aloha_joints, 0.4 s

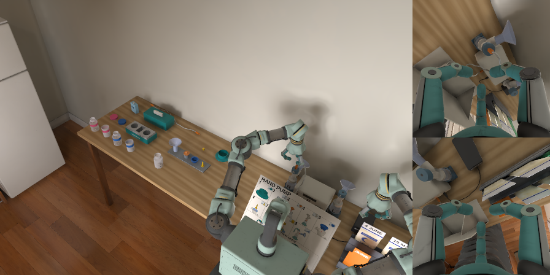R joints 139 40 -126 94 -90 98 -17, 510 -267 306, 13 1 -99, -87 -49 -12, 33, tips 0 -25 133, 21 12 132, -22 12 132. L joints 113 22 -95 66 -114 113 4, 622 143 292, 18 -5 -98, 98 -6 18, 34, tips 0 25 133, 22 -12 133, -21 -12 133. Torso joints 363. Base. Camera -581 -174 1468, 60 44 -67, 60 -80 1
[1.971, 0.388, -1.658, 1.159, -1.993, 1.969, 0.068, 0.24, 0.000, 0.025, 0.133, 0.022, -0.012, 0.133, -0.021, -0.012, 0.133, 2.422, 0.702, -2.203, 1.645, -1.567, 1.708, -0.298, 0.24, 0.000, -0.025, 0.133, 0.021, 0.012, 0.132, -0.022, 0.012, 0.132, 0.363, 0.000, 0.000, 0.000]

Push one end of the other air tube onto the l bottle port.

[1.974, 0.410, -1.653, 1.185, -1.992, 1.967, 0.075, 0.24, 0.000, 0.025, 0.133, 0.022, -0.013, 0.133, -0.022, -0.012, 0.133, 2.429, 0.695, -2.198, 1.658, -1.567, 1.710, -0.281, 0.24, 0.000, -0.025, 0.133, 0.021, 0.012, 0.132, -0.022, 0.012, 0.132, 0.363, -0.010, 0.017, 0.007]
